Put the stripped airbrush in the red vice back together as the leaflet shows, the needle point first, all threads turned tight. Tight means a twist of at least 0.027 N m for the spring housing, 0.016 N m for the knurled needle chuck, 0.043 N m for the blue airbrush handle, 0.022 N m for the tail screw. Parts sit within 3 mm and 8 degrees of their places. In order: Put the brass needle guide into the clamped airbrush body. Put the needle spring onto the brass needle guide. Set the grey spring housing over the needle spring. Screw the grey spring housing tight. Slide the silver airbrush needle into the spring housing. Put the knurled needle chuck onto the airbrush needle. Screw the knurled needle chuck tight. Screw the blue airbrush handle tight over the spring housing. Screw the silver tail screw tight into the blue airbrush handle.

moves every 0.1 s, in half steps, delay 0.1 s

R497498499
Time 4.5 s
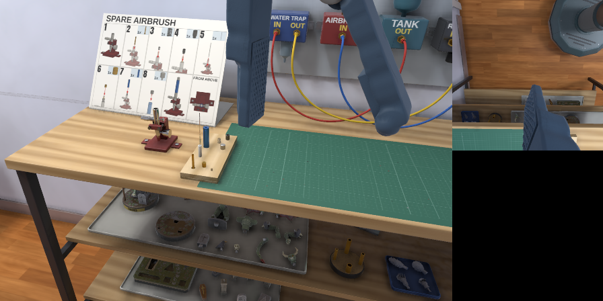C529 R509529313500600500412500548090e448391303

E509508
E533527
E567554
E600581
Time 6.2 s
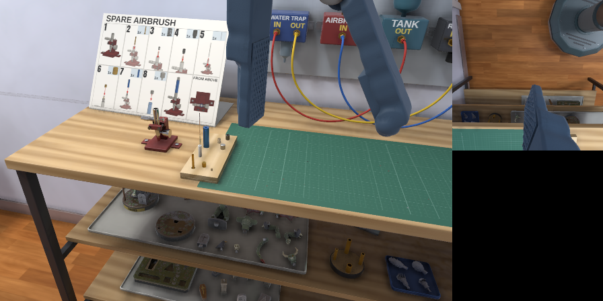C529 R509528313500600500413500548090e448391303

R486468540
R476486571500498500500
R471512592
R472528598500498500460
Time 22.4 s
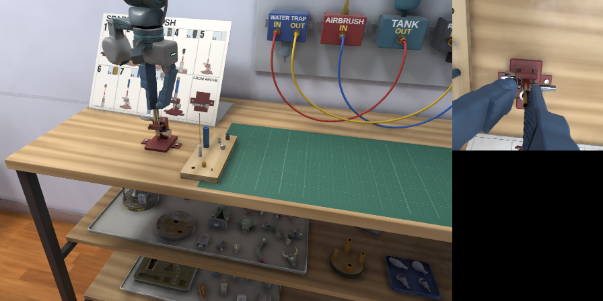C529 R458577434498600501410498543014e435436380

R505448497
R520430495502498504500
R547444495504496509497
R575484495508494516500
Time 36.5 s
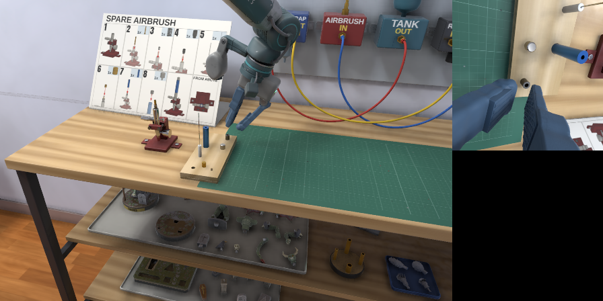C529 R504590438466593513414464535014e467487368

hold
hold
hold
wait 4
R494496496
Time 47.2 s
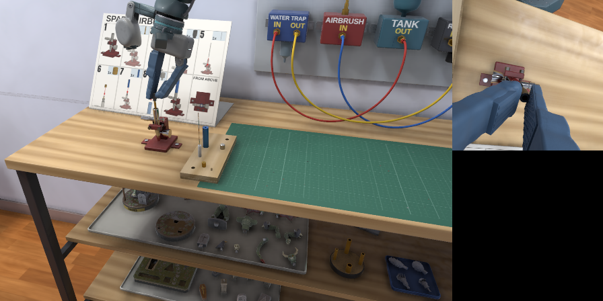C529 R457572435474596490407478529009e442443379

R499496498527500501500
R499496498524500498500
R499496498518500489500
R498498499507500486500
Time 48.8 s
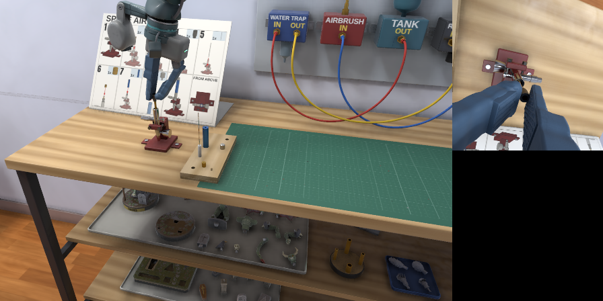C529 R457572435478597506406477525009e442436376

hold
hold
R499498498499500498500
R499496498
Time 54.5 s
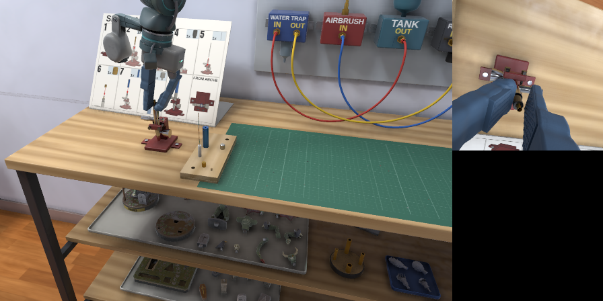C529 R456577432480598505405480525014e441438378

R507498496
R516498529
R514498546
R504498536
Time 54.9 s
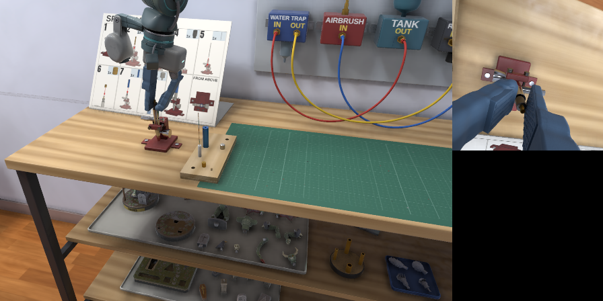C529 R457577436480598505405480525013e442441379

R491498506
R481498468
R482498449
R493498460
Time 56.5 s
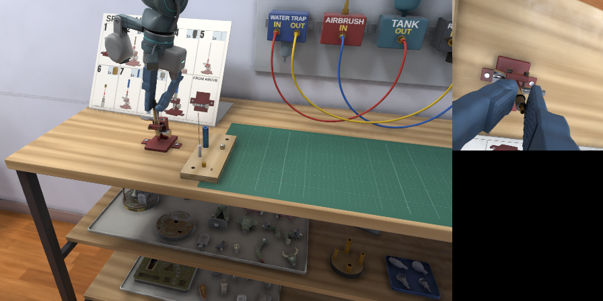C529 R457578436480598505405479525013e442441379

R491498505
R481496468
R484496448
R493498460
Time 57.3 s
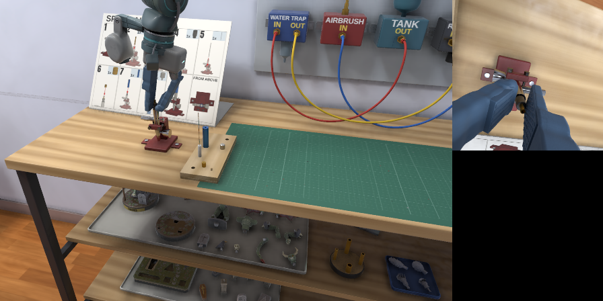C529 R457578436480598505405480525013e442441379

R491498505
R481498468
R484498448
R493498460
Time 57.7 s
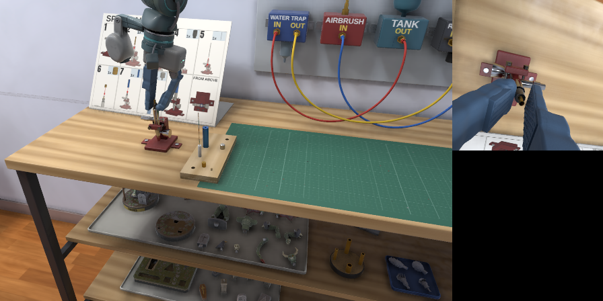C529 R456578433481598505405480525014e441438378

R506498490
R516498529
R514498546
R503498534
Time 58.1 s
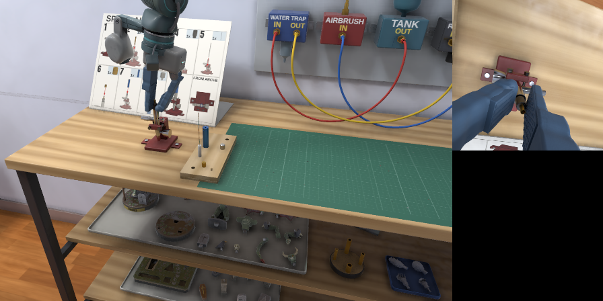C529 R457578436480598505405480525013e442441379

R489498505
R481496468
R485496450
R495498460
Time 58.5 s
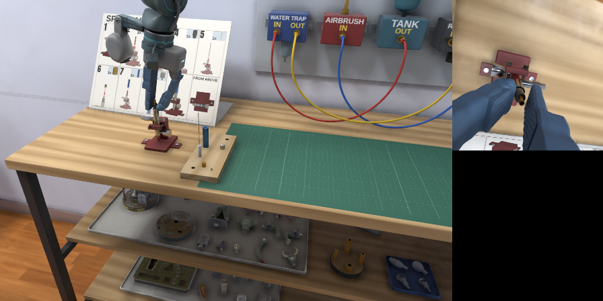C529 R456578433481598505405480525014e441438378

R504498484
R508498512
R506498523
hold
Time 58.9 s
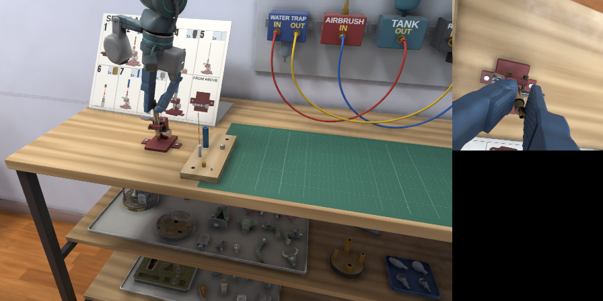C529 R457578434480598505405480525013e442439378

hold
R499496498500500500487
hold
hold
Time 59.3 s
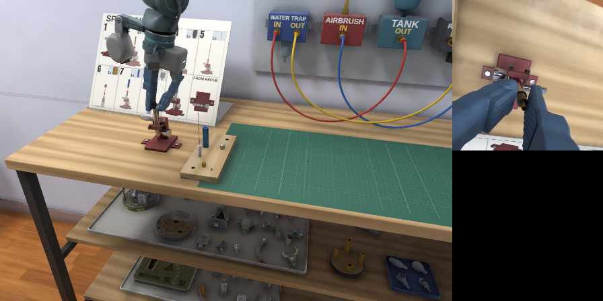C529 R457578434480598505405480525012e442440378

hold
hold
hold
R498498499502516499500
R498498501502530499500
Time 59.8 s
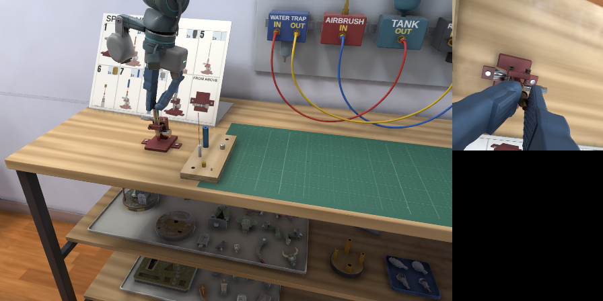C529 R457578434480598505406480526009e442439378

R498498501500524500500
hold
hold
R499498498500502500510
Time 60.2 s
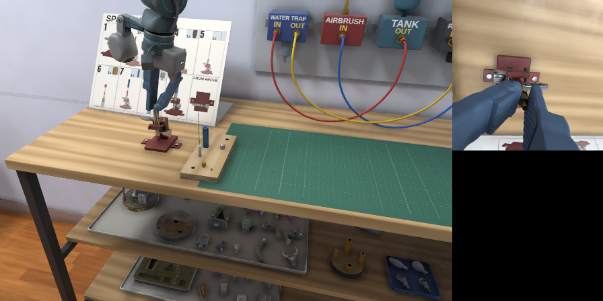C529 R457578434482598508410480538009e442439378

R499498498500502500507
hold
hold
hold
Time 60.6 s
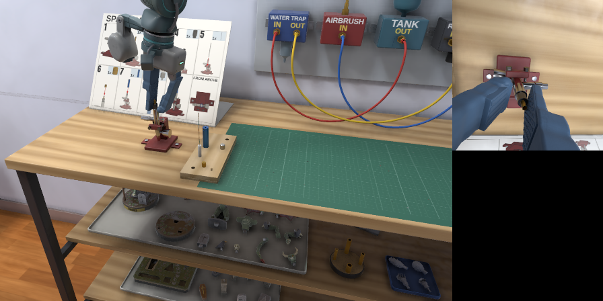C529 R457578435482598508410480539016e442439378

R497496499
R497494499
R497478497
R498458496
R506430493499498498500
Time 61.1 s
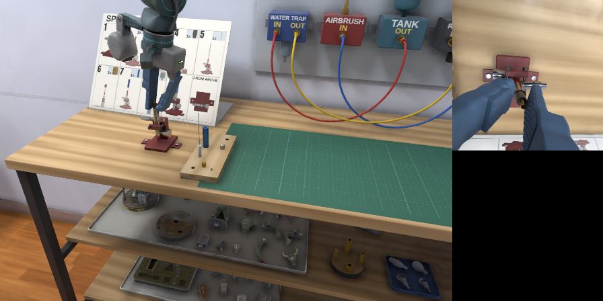C529 R457575434481598508410480539016e441435377

R520420487498498496494
R551444467496500491500
R580482448494500485500
R591506439492498482500
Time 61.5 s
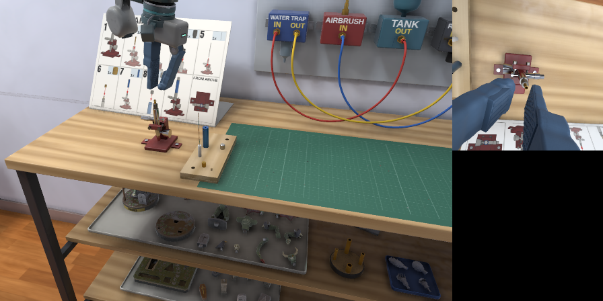C529 R464563430486599506409485538012e443427371

R587510443492498482500
R571508453493498483500
R556506462495498487500
R537508474496500491500
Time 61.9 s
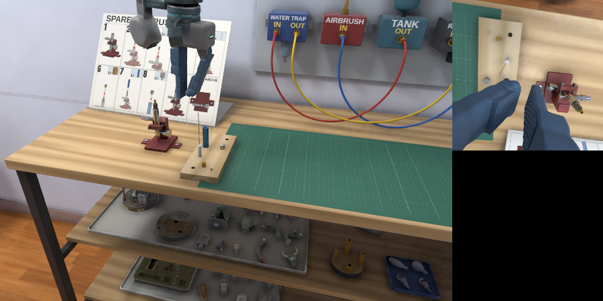C529 R481565420497600502407497537010e448428367

R521508483496500495500
R510504492
R503500497499500498500
hold
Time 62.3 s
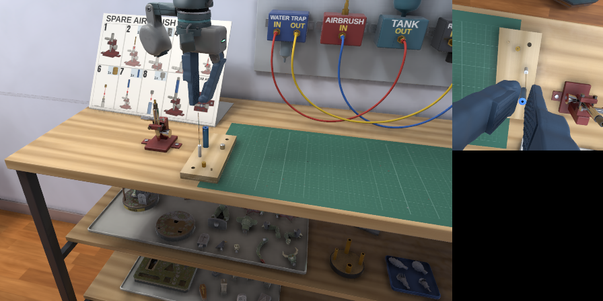C529 R486567417500600500407500537010e450429367

hold
R497496499
hold
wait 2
R498512496502500499500
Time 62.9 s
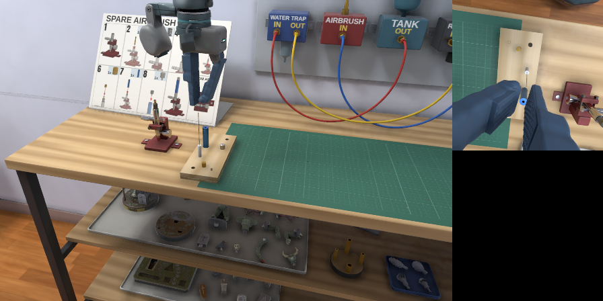C529 R486567417501600500407501537010e449429367

R498530494
R498542494502500499500
R499544498
R499534498
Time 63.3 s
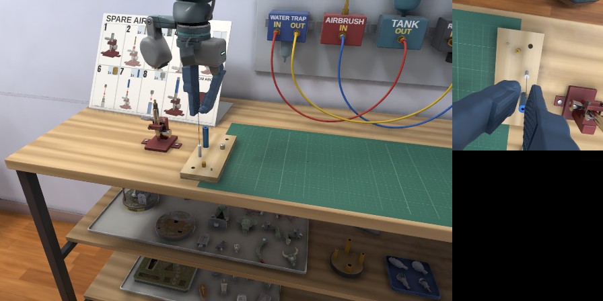C529 R486575416501600501407501537010e451434369

R499524498
R500510500
R497502499
hold
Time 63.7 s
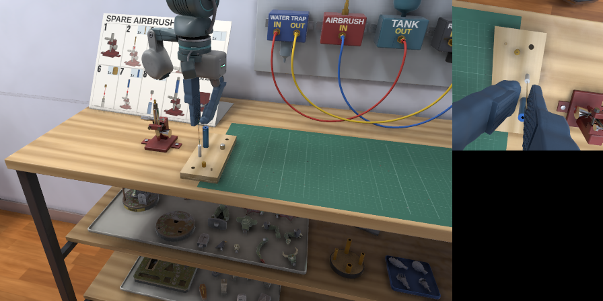C529 R486578416501600501407501537010e452437370

R497496499500500500490
hold
hold
hold
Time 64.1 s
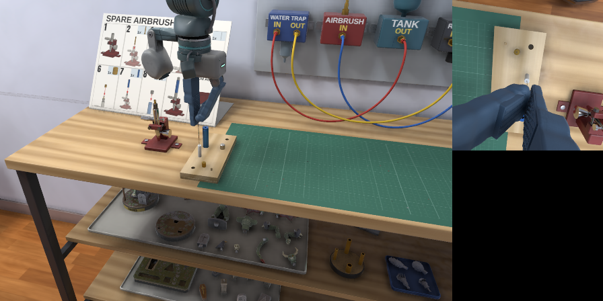C529 R486578416501600501407501537000e452437370

hold
hold
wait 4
R499480498
R497460499
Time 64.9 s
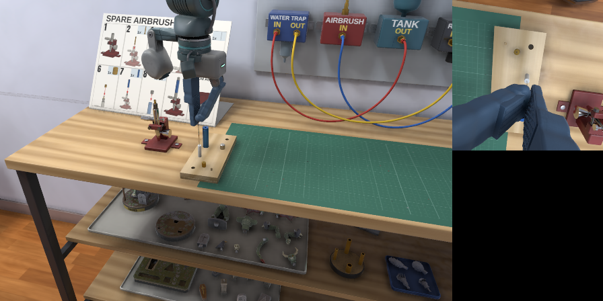C529 R486578416501600501407500537000e452436370

R494432500
R486416503
R463414521500502500500
R440424538498504501500
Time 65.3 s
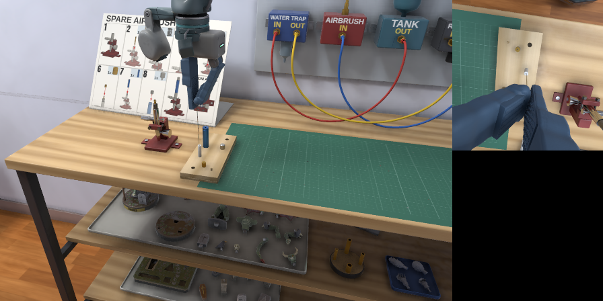C529 R484564417501600501407501538000e446425366

R427430548498504501500
R427430548
R431434543501502502500
R438442538499504503500
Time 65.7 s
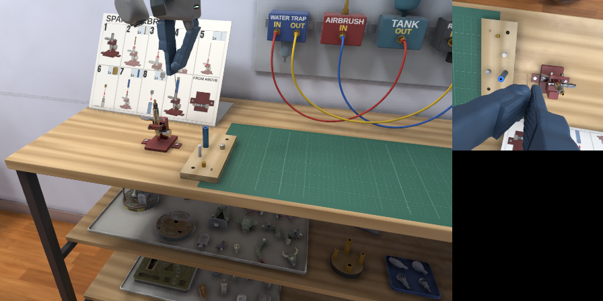C529 R470550427501600500408501540000e435416367

R447458532
R458474528500502500500
R474496514
R489510505
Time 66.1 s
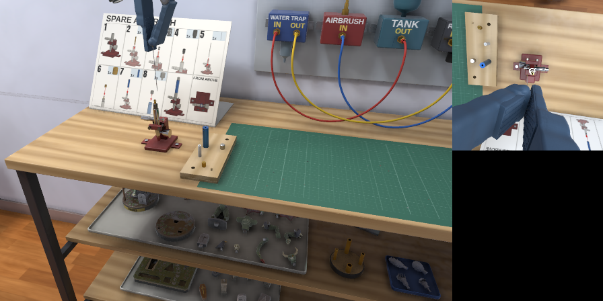C529 R459542433501600500409501542000e429414368

R497512499
hold
hold
hold
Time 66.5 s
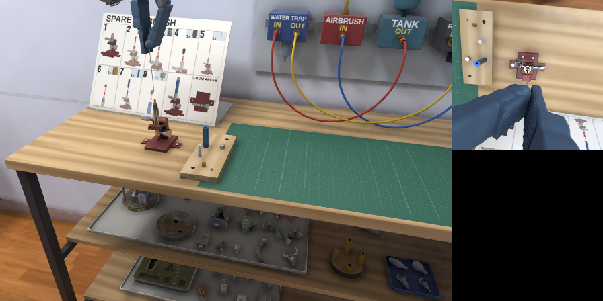C529 R459544434501600500409501542000e429415369

hold
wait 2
R501506497501500502500
R501512497502500504500
R501514497
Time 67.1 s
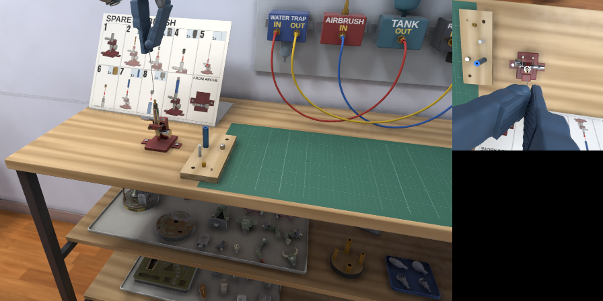C529 R459545434500600500409500542000e430416369

R499510498
hold
hold
R499498498
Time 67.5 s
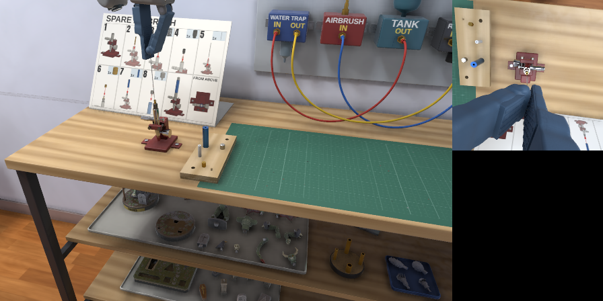C529 R459547434499600501409499542000e431417370

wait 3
R499500498
R499504498
R499508498
R499508498
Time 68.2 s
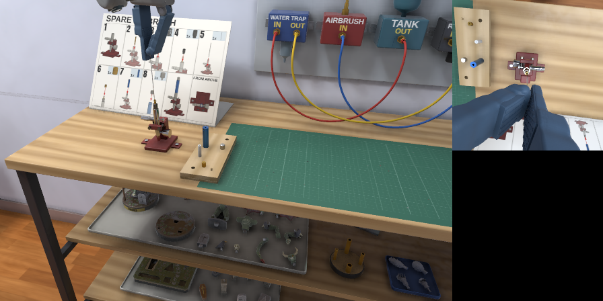C529 R459548434499600501409499542000e431418370

R499508498
R499508498
R498510496
R500510496
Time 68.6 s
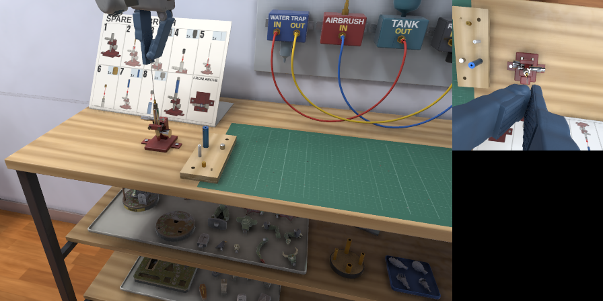C529 R459551434499600501409499542000e431419371

R501510497
R499508498
R499508498
R499508498
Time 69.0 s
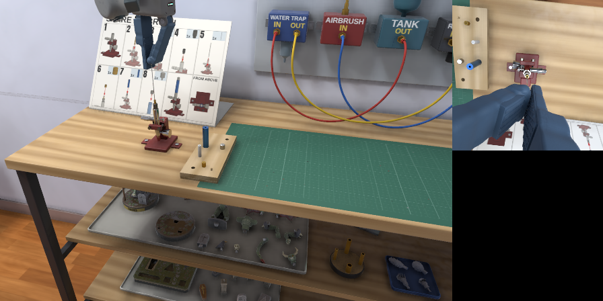C529 R459553434499600501409499542000e432421372

R499508498
R499508498
R499510498
R499510498
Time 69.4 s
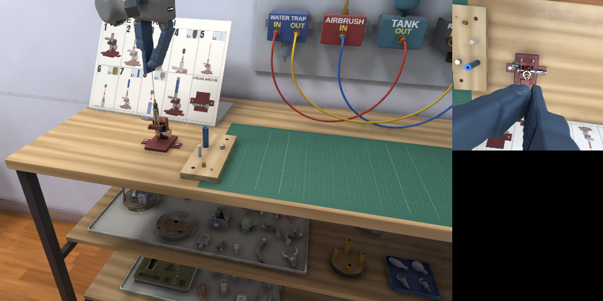C529 R459556434499600501409499542000e432422373

R498510496
R498508496
R499508498
R499508498
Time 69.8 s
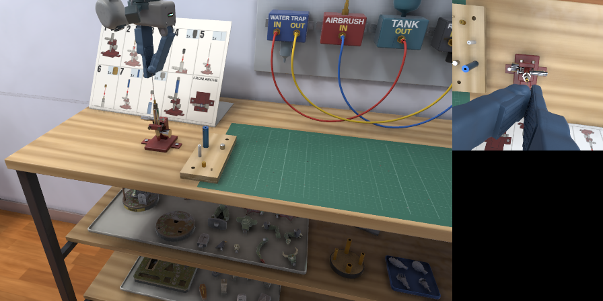C529 R459558434499600501409499542000e432424374

R499508498
R499510498
R501510497
R501510497
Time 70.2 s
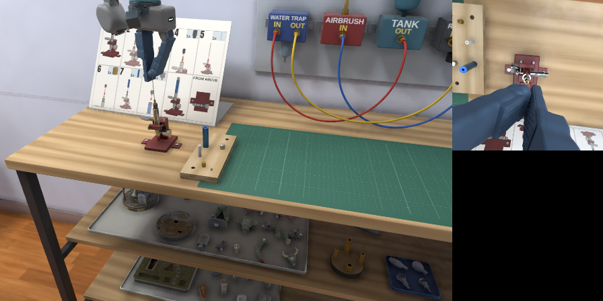C529 R459561434499600501409499542000e433425375

R499508498
R499508498
R499508498
R499508498
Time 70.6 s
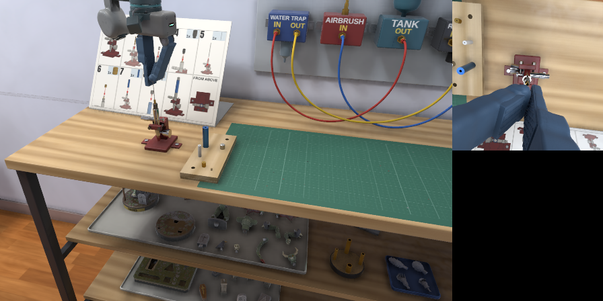C529 R459563434499600501409499542000e433427376

R499508498
R499510498
R499510498
R499508498
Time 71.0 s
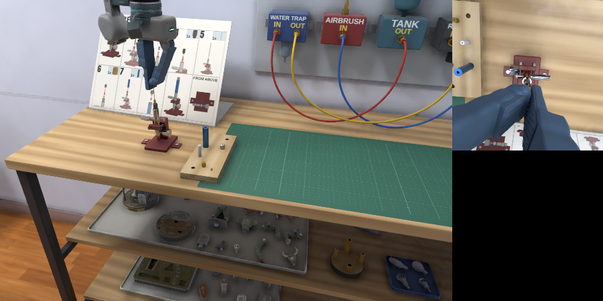C529 R459566434499600501409499542000e434429377

R499508498
R499508498
R499510498
R499508498
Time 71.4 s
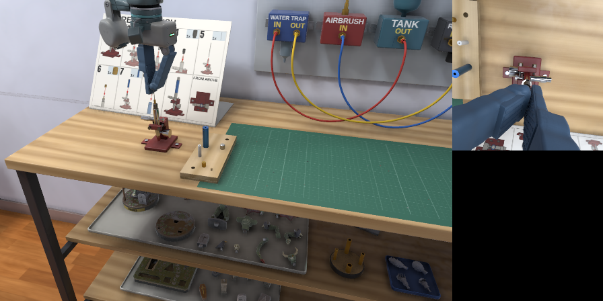C529 R459568434499600501409499542000e434430377

R498510496
R499508498
R501508497
R499508498
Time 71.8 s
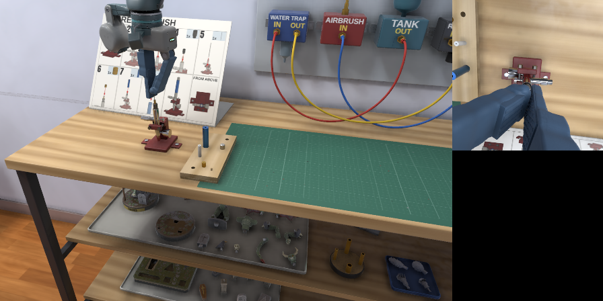C529 R459570434499600501409499542000e434432378

R499506498
R499498498
hold
hold
hold
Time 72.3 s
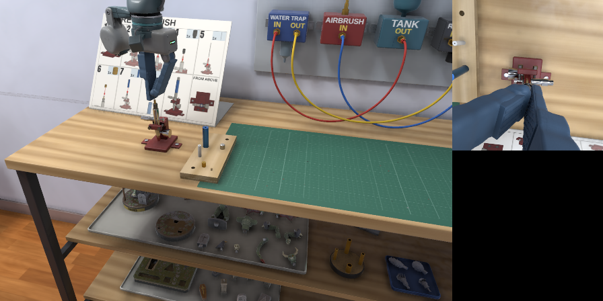C529 R459571434499600501409499542000e435432378

hold
hold
R499498498500500500510
R499498498500500500508
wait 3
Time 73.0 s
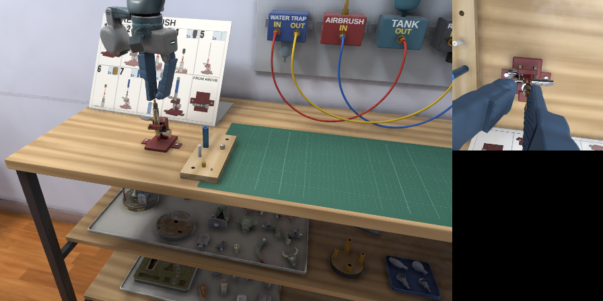C529 R459571434499600501409499542014e435432378

R499496498
R497494499
R497482499
R497466499
R502444495500498500500
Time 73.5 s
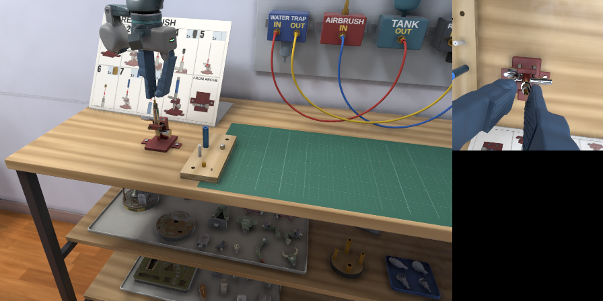C529 R458568434499600501409499542014e434430377

R508430489501494502500
R515442484502484504500
R518476481501472506500
R520506481501466508500
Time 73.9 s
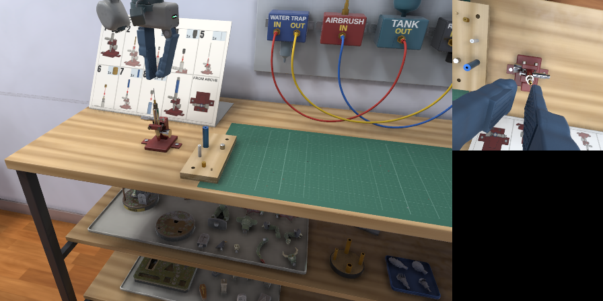C529 R461558431497600501405497531014e435423372

R525520479501462510497
R526524474503462510500
R527528471501462508500
R527528473501462508500
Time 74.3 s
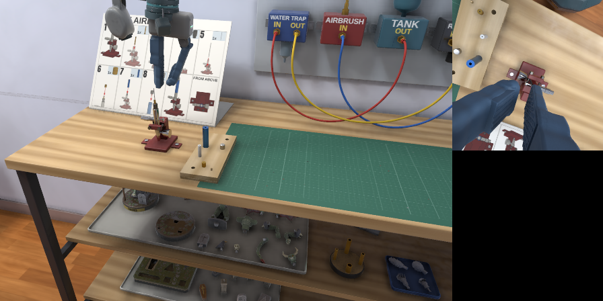C529 R467563427490599501401490504011e441427371

R525526475498462508500
R525524475498462508500
R523524474497462508500
R525526474497462508500
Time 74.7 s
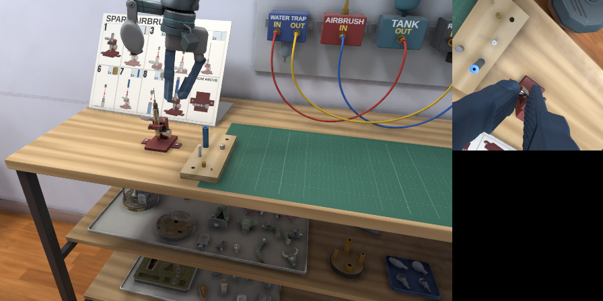C529 R472569422484599496404483476011e448434371

R524526475496462507500
R524524476498462508500
R525524475497462507500
R524526474497462507500
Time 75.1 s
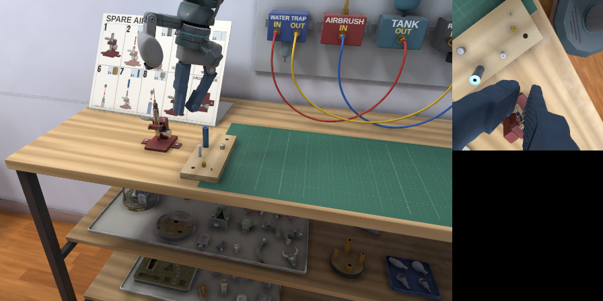C529 R478575417480597488416477451011e453442372

R527526472494462506500
R529526471494462506500
R528528471494462505500
R524526476495464503500
